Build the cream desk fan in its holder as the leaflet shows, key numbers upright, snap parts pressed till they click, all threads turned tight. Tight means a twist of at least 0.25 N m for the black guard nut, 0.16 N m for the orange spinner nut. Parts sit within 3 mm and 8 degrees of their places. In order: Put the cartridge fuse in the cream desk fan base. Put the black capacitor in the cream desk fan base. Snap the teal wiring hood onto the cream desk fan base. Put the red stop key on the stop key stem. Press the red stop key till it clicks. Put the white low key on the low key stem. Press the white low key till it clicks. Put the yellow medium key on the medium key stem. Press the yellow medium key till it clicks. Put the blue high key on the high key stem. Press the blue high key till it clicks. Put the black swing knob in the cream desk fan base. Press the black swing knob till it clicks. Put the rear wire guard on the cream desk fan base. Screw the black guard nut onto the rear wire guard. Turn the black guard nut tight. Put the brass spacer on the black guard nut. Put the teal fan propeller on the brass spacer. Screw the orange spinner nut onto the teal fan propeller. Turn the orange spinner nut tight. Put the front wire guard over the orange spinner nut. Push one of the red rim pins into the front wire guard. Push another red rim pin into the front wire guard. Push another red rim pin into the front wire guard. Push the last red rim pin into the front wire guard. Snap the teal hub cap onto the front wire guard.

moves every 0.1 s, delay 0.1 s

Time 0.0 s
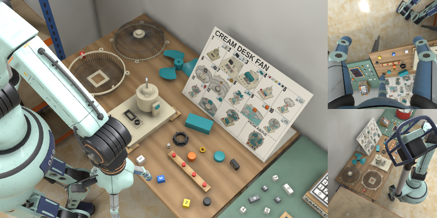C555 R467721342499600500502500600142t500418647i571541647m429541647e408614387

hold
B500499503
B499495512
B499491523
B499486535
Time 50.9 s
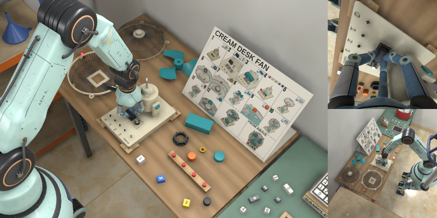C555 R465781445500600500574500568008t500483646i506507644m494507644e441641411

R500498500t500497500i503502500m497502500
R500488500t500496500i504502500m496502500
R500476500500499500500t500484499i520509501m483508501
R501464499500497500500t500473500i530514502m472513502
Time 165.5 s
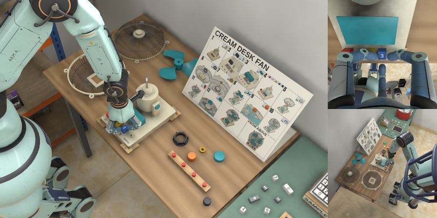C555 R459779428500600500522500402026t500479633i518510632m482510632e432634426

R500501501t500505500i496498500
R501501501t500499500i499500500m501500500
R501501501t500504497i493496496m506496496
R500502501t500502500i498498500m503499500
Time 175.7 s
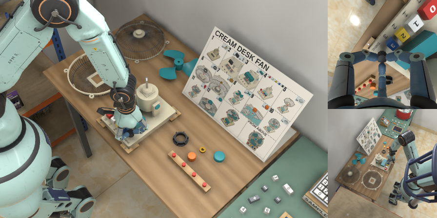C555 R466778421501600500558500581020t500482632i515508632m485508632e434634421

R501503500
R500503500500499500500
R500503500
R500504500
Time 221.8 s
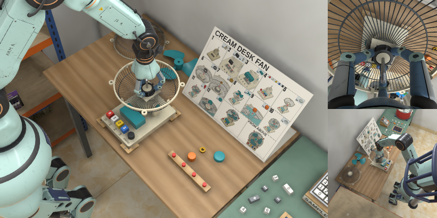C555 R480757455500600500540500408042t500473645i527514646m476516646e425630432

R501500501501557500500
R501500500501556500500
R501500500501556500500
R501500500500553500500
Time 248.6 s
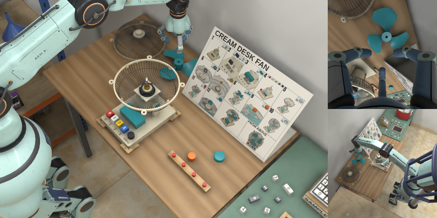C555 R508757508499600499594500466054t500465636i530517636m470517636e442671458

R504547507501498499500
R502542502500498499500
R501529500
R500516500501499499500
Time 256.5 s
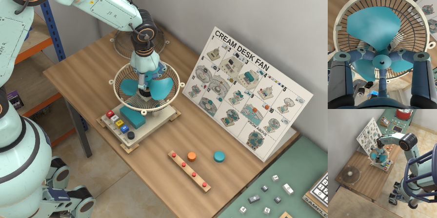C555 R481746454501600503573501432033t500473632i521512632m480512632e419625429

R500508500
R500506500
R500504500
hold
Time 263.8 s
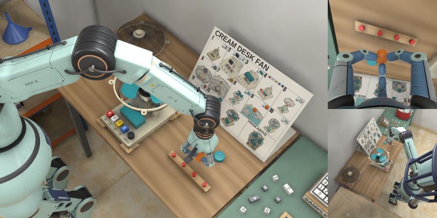C555 R526770395500600500451500587023t500479632i517509632m484509632e455659404

R484461520500482500500t500506497
R478468528500482500500
R475474534500482500500
R473478536500482501500
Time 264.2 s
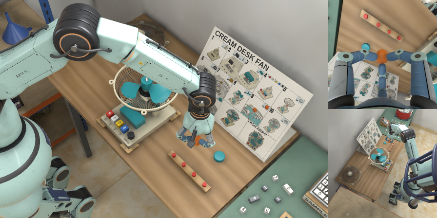C555 R520753402501600500429500571023t500479632i517509632m484509632e446645408

R472480536500482501500
R472482536500483501500
R472483537500482501500
R472484537500482500500
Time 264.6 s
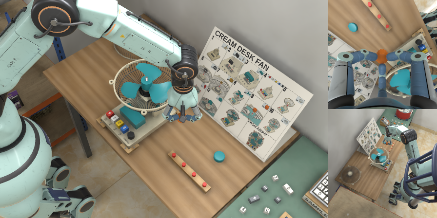C555 R508744418500600500413500549023t500479632i517509632m484509632e435634416

R472484537500483500500
R471484537500483501500
R471485537500482501500
R471485538500482501500
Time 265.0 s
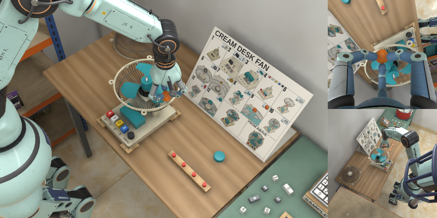C555 R495737434501600499403501524023t500479632i517509632m484509632e424626422

R472487537501483501500
R474491534501484501500
R480496526500488501500
R490503514500494501500
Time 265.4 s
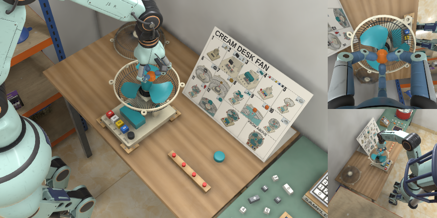C555 R483732450501600499400501498023t500479632i517509632m484509632e414621426

R496506505
R499505501501499500500
hold
R500501501
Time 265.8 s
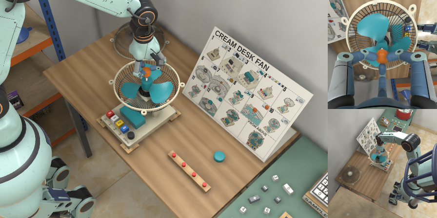C555 R480733454500600500400500492023t500479632i517509632m484509632e413621427

hold
R500500500
hold
Ri493494495m508495495
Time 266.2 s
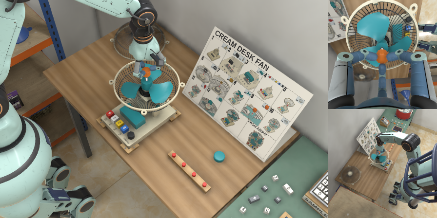C555 R480733454500600500400500492023t500479632i517509632m484509632e413621427

hold
hold
R500501500
R500502500
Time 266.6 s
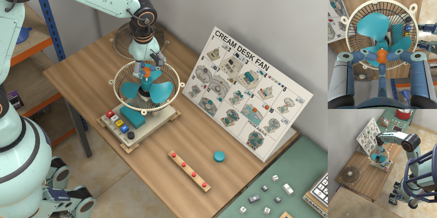C555 R480733454500600500400500492023t500479632i517509632m484509632e413621427

R500503500
R500504500
R500504500
R500504500
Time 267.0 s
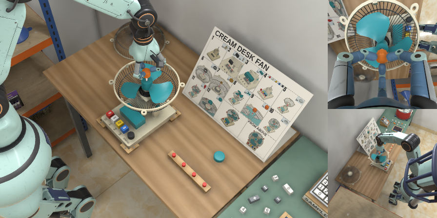C555 R480735454500600500400500492023t500479632i517509632m484509632e414622427

R500504500
R500504500
R500504500
R500504500
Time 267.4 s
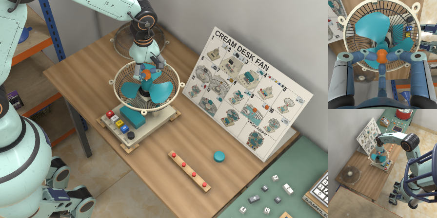C555 R480737454500600500400500492023t500479632i517509632m484509632e415622428

R500504500
R500505500
R500505500
R500504500
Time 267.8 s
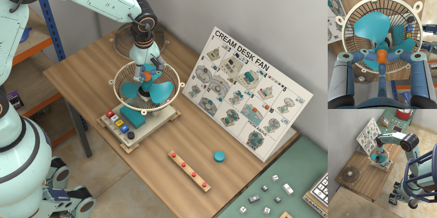C555 R480739454500600500400500492023t500479632i517509632m484509632e416623428

R500503500
R500503500i494493495m507495495
R500503500
R500502500
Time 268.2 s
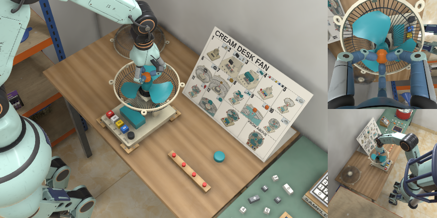C555 R480740454500600500400500492023t500479632i517508632m484509632e417623429

R500500500
hold
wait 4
R500500500500524501500
R501500500500549501500
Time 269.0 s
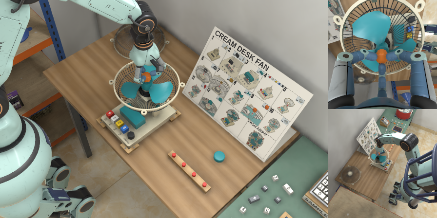C555 R480740454500600500400500497023t500479632i517508632m484509632e416623429

R501500500500557500500
R501500500500559500500
R501500500501559501500
R501500499501558500500
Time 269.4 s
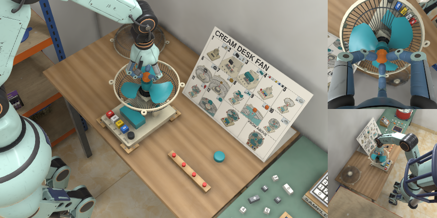C555 R480740455500600500432500573023t500479632i517508632m484509632e417624429

R501500499500559500500
R501500499500559501500
R501500499501558501500
R500500499501559500500
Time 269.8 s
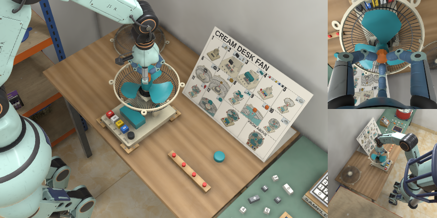C555 R481740455499600500513500599023t500479632i517508632m484509632e417624429

R500500499500558500500
R500500498500557500500i493495495m507494494
R500500498500559500500
R500500498500558500500
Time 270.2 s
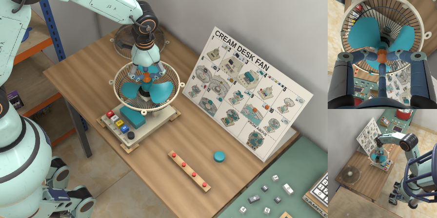C555 R481740454500600500585500552023t500479632i517508632m484509632e417624429

R500500498501557501500
R500500499501559500500
R499500499500558500500
R499500499500559500500
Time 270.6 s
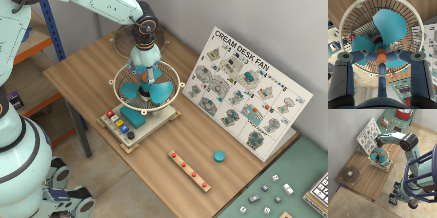C555 R481740454500600500595500468023t500479632i517508632m484509632e417624429

R499500499500558500500
R499500499500557500500
R499500499501558500500
R499500499501558500500
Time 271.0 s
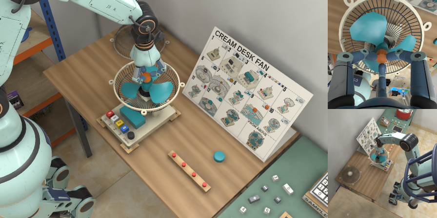C555 R481740454500600500536500407023t500479632i517508632m484509632e417624429

R499500500500559501500
R499500500500559501500
R499500500500558500500
R500500500500554500500
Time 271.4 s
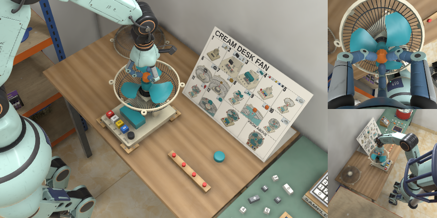C555 R480740454500600500451500413023t500479632i517508632m484508632e417624428

R500500500500534500500
hold
Ri494496496m507494494
hold
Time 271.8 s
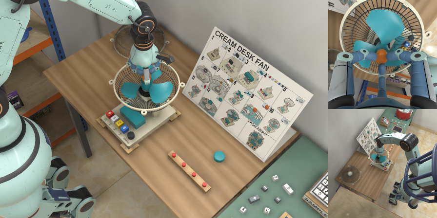C555 R480740454500600500420500440023t500479632i517508632m483508632e417623428

Rt500505497i495497497m505495496
R500500500500498500500t500502499i498499499m502498499
R500500500500496500500t500499500i501501500m499501500
R500500500500496500500t500496500i503502500m497502500
R500500500500496500500t500494500i505503500m495503500
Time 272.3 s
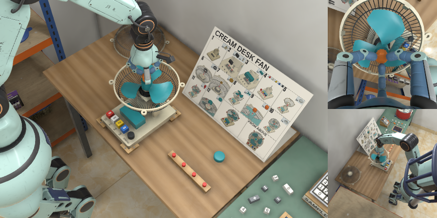C555 R480740454500600500422500437024t500478632i517508632m483508632e417623429

R500500500500495500500t500496500i505504500m495504500
R500500500500492500500
R500500500500473500500i502502500
R501500499500453500500i501501500
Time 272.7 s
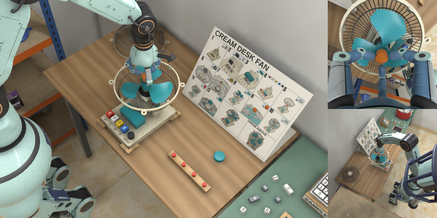C555 R480740454500600500432500427036t500473632i522512632m478512632e417623428

R501500499499445500500i500501500
R501500500499443500500i500501500
R500500500500443500500i500500501
R500500500500443500500
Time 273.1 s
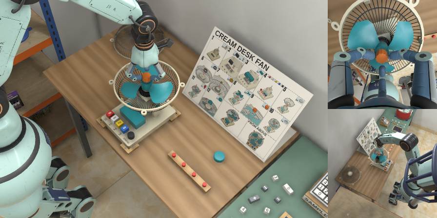C555 R481740454500600499508499400037t500473632i523513632m478513632e417624429

R501500500500443500500
R501501500500443500500
R501501500500443500500
R500500500500444500500
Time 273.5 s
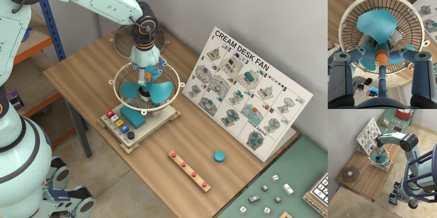C555 R481740454500600500581500442037t500473632i523513633m478513632e417624429

R500500500500443499500
R500500501500443499500
R500500501500443500500
R500500501499443500500
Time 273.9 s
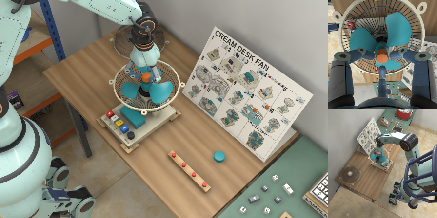C555 R481740454501600500597499524037t500473632i523513633m478513632e417624428

R500500500499442500500
R500500500500442500500
R500500501500443500500
R500500501500442499500
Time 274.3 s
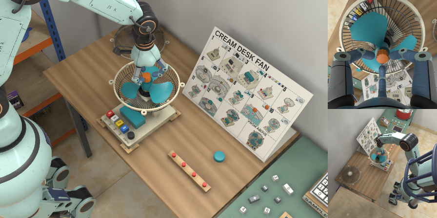C555 R481740454500600501544500590037t500473632i523513633m478513632e417624429

R499500500500443499500
R499500500499443500500
R499500500499443500500
R500500500500443500500
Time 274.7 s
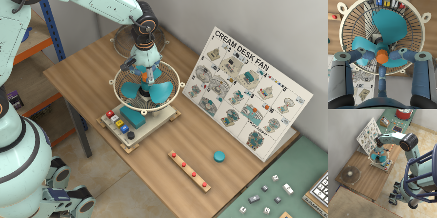C555 R480740455500600500460500592037t500473632i523513633m478513632e417624429

R499500500500443499500
R499500500500442499500
R499500499499442500500
R500500499499446500500
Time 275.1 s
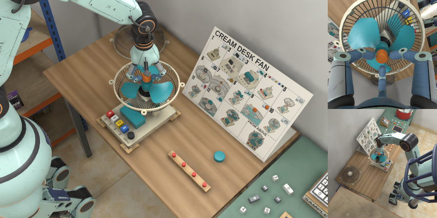C555 R480740454500600500404500529037t500473632i523513633m478513632e417624429

R500500500500466500500
hold
hold
hold
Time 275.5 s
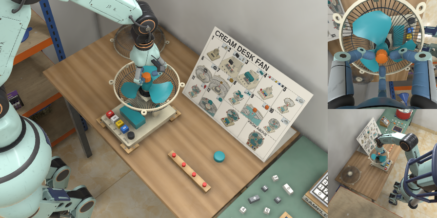C555 R480740454500600500401499488037t500473632i523513633m478513632e417624429

R500500500500502500500t500505500i495498500m504498500
R500500500500504500500
R500500500500505500500t500504500i495498499
R500500500500505500500t500503500i495497499m504498500
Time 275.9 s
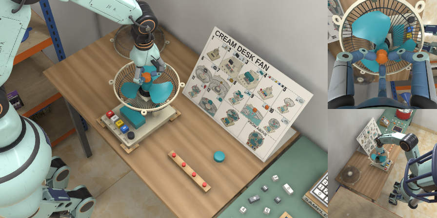C555 R480740454500600500400500492029t500478632i519511633m481511632e417624429

R500500500500504500500t500503500i496497500m504498500
R500500500500508500500t500498500i496497500m504498500
R500500500500527500500i501500500m501499500
R501501501500547500500t500502499i497499498m503498498
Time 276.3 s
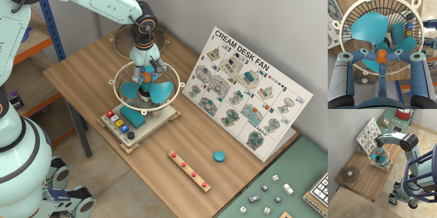C555 R480740454500600500400500505024t500478633i516508633m483510633e417624429

R501501501500556500500t500506498i493497496m506496496
R501501500501558500500t500506498i493496496m506495496
R501501500501556500500t500505497i492496495m507495495
R501501500500556501500t500506497m508494495
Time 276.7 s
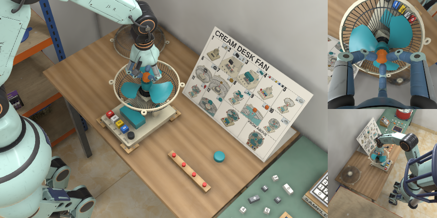C555 R480740455500600500437500577023t500479632i516509632m484511632e417624429

R501501500500558501500i491495494m509494494
R501501499500558500500
R501501499500557500500
R501501499501558500500
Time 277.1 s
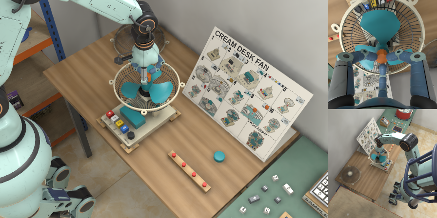C555 R480740455500600500518500598023t500479632i516509632m484511632e417624429

R501501498501557500500
R501501498501557501500
R501501498500558501500
R500501498500558500500
